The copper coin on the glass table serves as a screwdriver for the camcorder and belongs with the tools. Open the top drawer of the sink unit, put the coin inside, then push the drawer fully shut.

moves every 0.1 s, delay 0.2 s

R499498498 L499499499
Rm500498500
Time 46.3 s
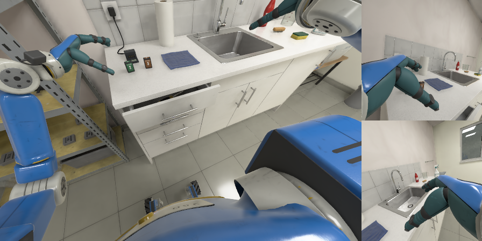C552 R563523362467553578583476551096t515488623i521606624m504606625e627540281 L440547354577547544523543413096t515512623i521394624m504394625e399602262

Ri498500500m500481499
Ri496500500m500456485 L500498498
R500499499i495500500m501445462
Rm502460457
Ri498500500m502483470
hold
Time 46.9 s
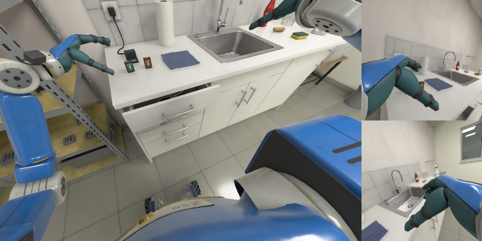C552 R563523362467553578583476551080t515488623i517606624m504560609e627540281 L440547354577547543523543413096t515512623i521394624m504394625e399602262

Rm500499493
Rt500501500i500499500m500500495
R504502499499499497500t500512501i500489501
R512508500496499494500t500513501i500487501
R520515502494498490500t500513499i499485495
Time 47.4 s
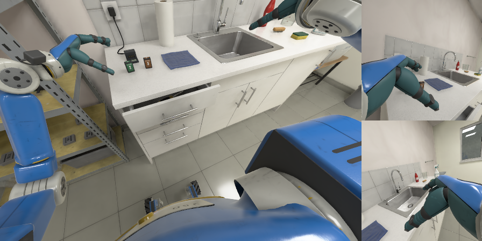C552 R563523362467553578583476551071t515488623i516605624m506543576e627540281 L440547354577547543523543413096t515512623i521394624m504394625e399602262

R526520504492497487500t500511493i500486487
R529523504491497485500t500513485i500487483
R530523504491497485500t500511484i501490488
R530524504491497484500t501511489i501491495
R530524504490497484500t500503498i500501500e504509483
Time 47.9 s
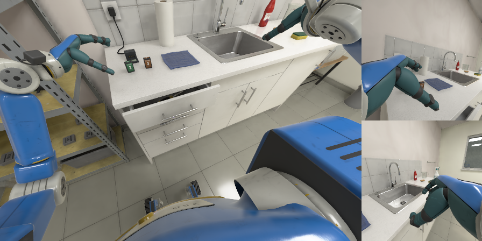C552 R574533364475567570575468558037t516510617i516580613m506544575e629550276 L440547354577547543523543413096t515512623i521394624m504394625e399602262

R530524504490497484500t501510497i502491497m500500497e503505484
R529524504490497484500t500504499i500497500m500500499
R529524504491497485500t501503499m500500501
R529524504491497484500t500500499i500498500m500500501
R529524504491497484500t501507498i502491497m500500498
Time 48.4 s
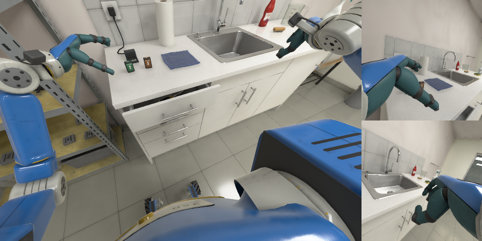C552 R591547366493583556561459568018t516523606i517569607m506544573e631556268 L440547354577547543523543413096t515512623i521394624m504394625e399601262

R529525504490497485500t500501500i500501500m500500501
R526522504491497487500t500499501m500500501
R521518503493498488500e502494492
R513511501496499492500
R505503499t500499500
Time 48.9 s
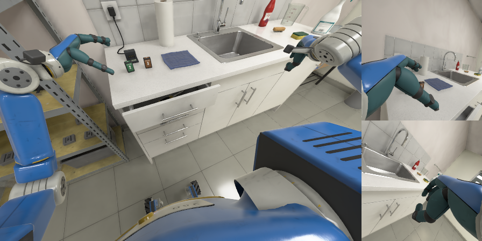C552 R607560368513590541545458579016t517525606i517568607m506544574e632558263 L440547354577547543523543413096t515512623i521394624m504394625e399601262

hold
R499498499500500500500
R499498499
B500497497
B498489489
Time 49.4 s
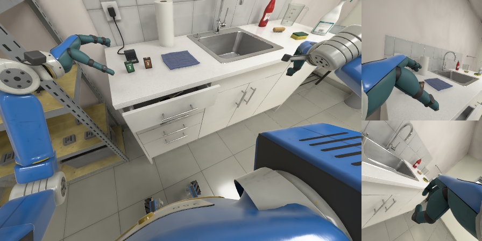C552 R611564369519591538541458581018t517524606i517570607m506544574e632557261 L440547354577547543523543413096t515512623i521394624m504394625e399602262

B496477479
B495466469
B493456459
B491447451
L505498500 B489440444
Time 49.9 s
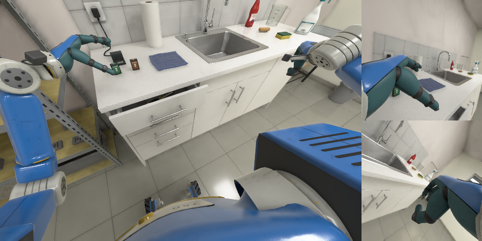C552 R612563369520590538541457580019t517524606i517570607m506544574e632557264 L441547354577547544523543413096t515512623i521394624m504394625e398602261

B488437440
B487435437
B487433437
B488435439
B488438440
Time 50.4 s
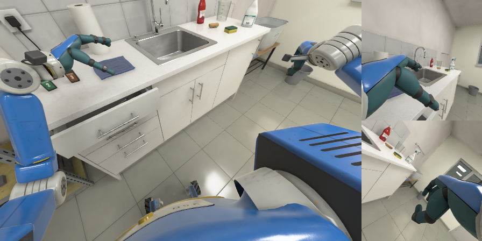C552 R611564369519591538542458581019t517524606i517570607m506544574e628557263 L440547354577547543523543413096t515512623i521394624m504394625e395602259

B489444446
B491451453
B493459461
B495470471
B497481482
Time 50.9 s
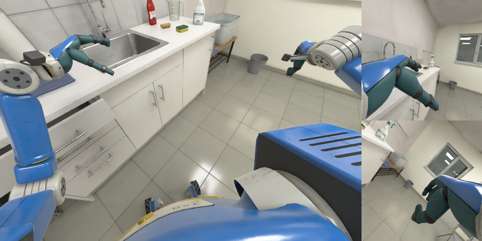C552 R610565369518591538542458581019t517524606i517570607m506544574e627557263 L439547354576548543522543413096t515512623i521394624m504394625e394602260

B499491491
B502493493
B506486486
B511475476
B514464466
